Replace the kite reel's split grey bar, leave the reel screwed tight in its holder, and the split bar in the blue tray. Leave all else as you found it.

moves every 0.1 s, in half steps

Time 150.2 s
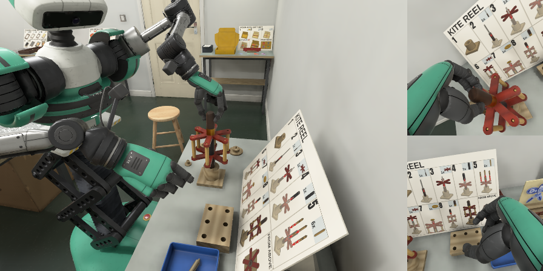C531 R484580346539576553580500440024t515520624i515574626m506543574r490540566l478539560e363544310 L502575405500600500402500519018t515469624i524435626m506438625r490458556l478458551e476511493

L500500500498568501500
L500500500498568501500e500526557
L500500500498568501500
L500500500499568503500
L499498498499568503500e500528535
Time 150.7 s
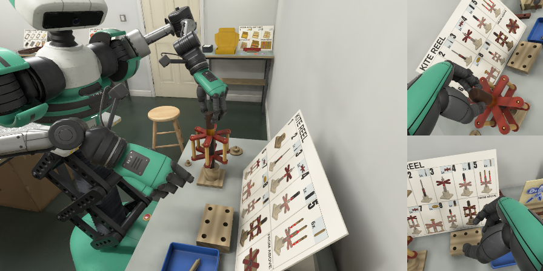C531 R484580346539576553580500440024t515520624i515574626m506543574r490540566l478539560e363544310 L503575405500600500432500573018t516470624i524435626m506439624r490458556l478458551e476518507

L499498498498566501500
L499498498500560500500
L497498499500550500500t500469487m500511495
L497498499498530501500
hold
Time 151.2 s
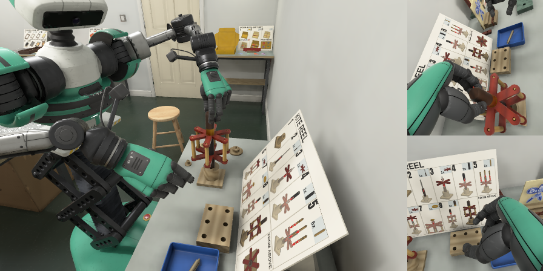C531 R484580346539576553580500440024t515520624i515574626m506543574r490540566l478539560e363544310 L504576405500600500467500594018t518470624i524435626m505440624r490458556l478458551e477525511

L497498499500502500500t497469487m500510495
hold
L497498499500502500500
L497498499500508500500
L497498499500514500500
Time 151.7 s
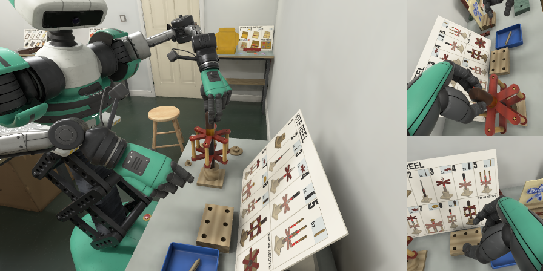C531 R484580346539576553580500440024t515520624i515574626m506543574r490540566l478539560e363544310 L503576405500600500470500595017t517470624i524435626m505440624r490458556l478458551e478525511

L497498499502520499500
L497498499502524499500t497469487e502506496
L497498499500524500500
L498498501500520500500
L498498501500512500500t496469487
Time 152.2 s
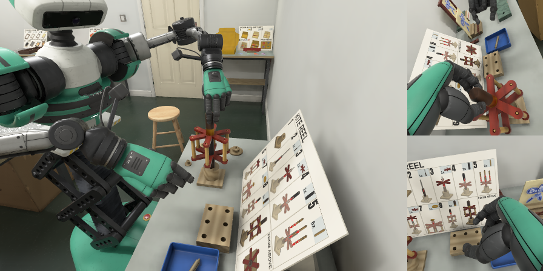C531 R484580345539576553580500440024t515520624i515574626m506543574r490540566l478539560e363544310 L504576405501600500488500599017t517470624i524435626m505440624r490458556l478458551e478527510

hold
hold
Lt497477491i498515495m500507496
L497498499501500502500t499492498i499505499m500503499
Lt501501500i500499500m500499500
L498498501500502500500t501501500i500499500m500499500
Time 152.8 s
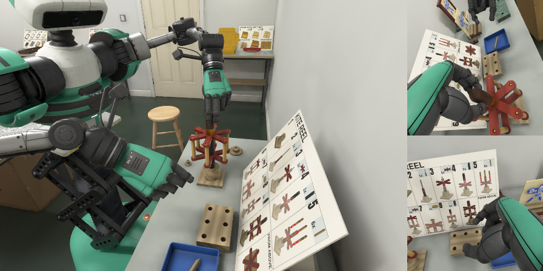C531 R484580346539576553580500440024t515520624i515574626m506543574r490540566l478539560e363544310 L503575405500600500488500599021t515472624i523433626m505439625r490458556l478458551e479528510

Lt501501500i500498500m500498500
L498498501500500500500t500501500i500498500m500497500
L498492501t500505500i500495500m500493500r500501501l500501501
L498484501t500510499i500491499m501486500r501503503l501502504
L500468500t500508500i500494500m501489501r500502506l500501503
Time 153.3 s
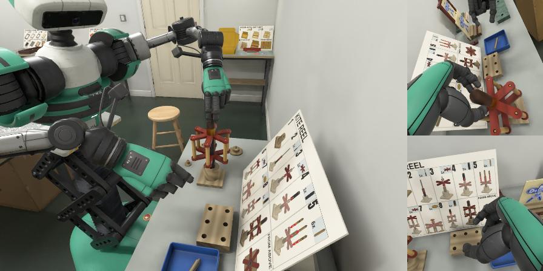C531 R484580345539576553580500440024t515520624i515574626m506543574r490540566l478539560e363544310 L503573405500600500488500599038t516479624i523426625m506427625r490460558l478459553e479527510

L501456502i500497500m501494501l501502505
L501450506498498497500r500500503l500500503e491478508
L503454517496494493500t500502500i500499500m500499500r500500502l500500503
L508470535493486488500t500507500i500493500m500493500r500500502l500500502
L513488551487482482500t500509500i500491500m500492500r500500502
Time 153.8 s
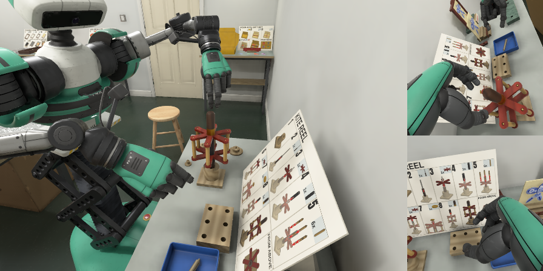C531 R484580345539575553580500440024t515520624i515574626m506543574r490540566l478539560e363543310 L505563410507600496482505598051t515486624i524420626m506420626r490460564l478460558e476524515

L513498560483480480500r500500502
L513500563483478480500r500500502l501500501
L512500561485478479500
L512500558485478479500
L512500558485478479500l500501501
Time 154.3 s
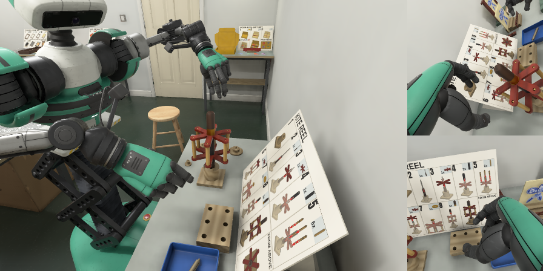C531 R484580346539575553580500440024t515520624i515574626m506543574r490540566l478539560e363544310 L509562426528595484465526590060t515491624i524415626m506416626r490460566l479460559e464530535

L513500560485478479500
L513500560485480479500
L514500557485480479500
L513500551487480482500
L509502541489484486500
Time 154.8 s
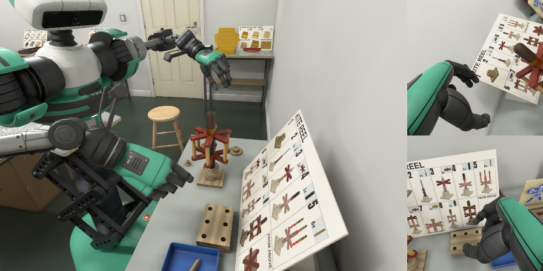C531 R484580346539575553580500440024t515520624i515574626m506543574r490540566l478539560e363544310 L513562441548585479456544578060t515491624i524415626m506416626r490460566l478461560e450540548

L506502529493490488500
L503500517496494493500
L502500508
L501500502500498500500
hold
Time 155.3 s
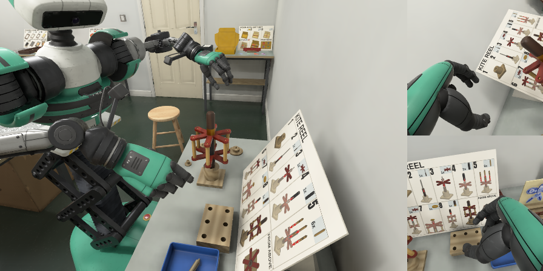C531 R484580346539576553580500440024t515520624i515574626m506543574r490540566l478539560e363544310 L514563444553582479454548575060t515491624i524415626m506416626r490460566l478461560e445543551

hold
hold
hold
hold
hold
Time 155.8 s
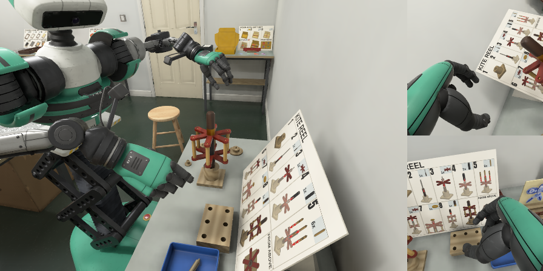C531 R484580346539576553580500440024t515520624i515574626m506543574r490540566l478539560e363544310 L514562444553582479454548575060t515491624i524415626m506416626r490460566l478461560e445543551

hold
hold
hold
hold
hold
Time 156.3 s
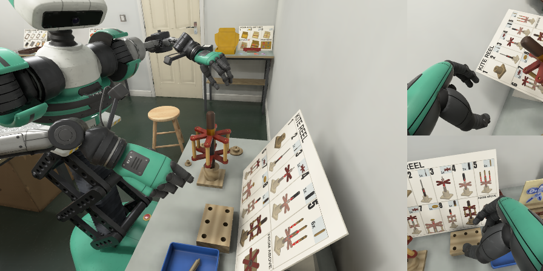C531 R484580346539576553580500440024t515520624i515574626m506543574r490540566l478539560e363544310 L514562444553582479454548575060t515491624i524415626m506416626r490460566l478461560e445543551

done
